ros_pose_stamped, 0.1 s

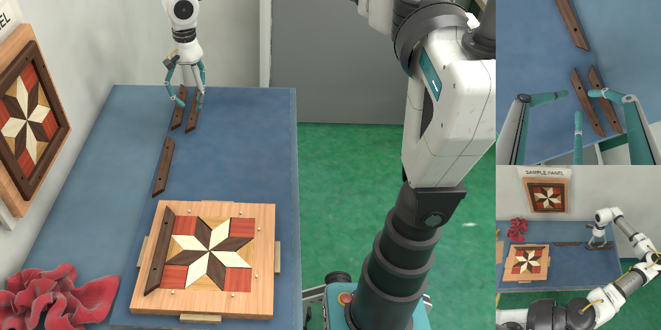R 547 -380 68, 0 0 -100, 58 -82 0, 46, tips 0 -29 199, 25 15 200, -25 15 200. Base. Camera 336 621 799, 4 -72 -70, -100 -4 -2
pose: {position: {x: 0.5472, y: -0.3796, z: 0.0684}, orientation: {x: -0.953, y: -0.302, z: -0.002, w: 0.001}}
gripper: {position: 0.0458}
thumb: {thumb_x: 0.0000, thumb_y: -0.0292, thumb_z: 0.1993}
index: {index_x: 0.0254, index_y: 0.0145, index_z: 0.1996}
middle: {middle_x: -0.0254, middle_y: 0.0149, middle_z: 0.1995}
base: {forward: 0.0000, left: 0.0000, turn_left: 0.000}

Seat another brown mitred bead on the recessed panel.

pose: {position: {x: 0.5461, y: -0.4245, z: 0.0408}, orientation: {x: -0.968, y: -0.252, z: -0.002, w: -0.002}}
gripper: {position: 0.0463}
thumb: {thumb_x: 0.0000, thumb_y: -0.0299, thumb_z: 0.1993}
index: {index_x: 0.0257, index_y: 0.0147, index_z: 0.1997}
middle: {middle_x: -0.0257, middle_y: 0.0151, middle_z: 0.1996}
base: {forward: 0.0001, left: -0.0001, turn_left: 0.000}
